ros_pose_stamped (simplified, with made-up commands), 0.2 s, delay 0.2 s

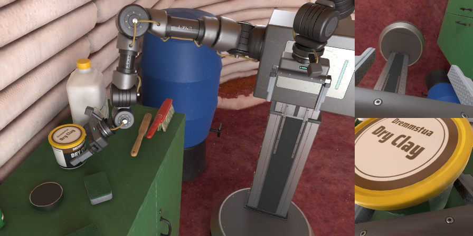R 504 -704 37, 59 -65 -48, -74 -68 0, 102. L 382 -59 330, 0 0 -100, 0 -100 0, 110. Camera 1143 -115 768, -77 -26 -59, -34 94 3
right_pose: {position: {x: 0.5037, y: -0.7037, z: 0.0374}, orientation: {x: 0.788, y: -0.346, z: 0.466, w: 0.205}}
right_gripper: {position: 0.1019}
left_pose: {position: {x: 0.3824, y: -0.0586, z: 0.3299}, orientation: {x: -1.000, y: 0.000, z: 0.000, w: 0.000}}
left_gripper: {position: 0.1100}

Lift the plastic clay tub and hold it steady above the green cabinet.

right_pose: {position: {x: 0.5036, y: -0.7032, z: 0.0377}, orientation: {x: 0.788, y: -0.346, z: 0.466, w: 0.205}}
right_gripper: {position: 0.0929}
left_pose: {position: {x: 0.3825, y: -0.0585, z: 0.3299}, orientation: {x: -1.000, y: 0.000, z: 0.000, w: 0.000}}
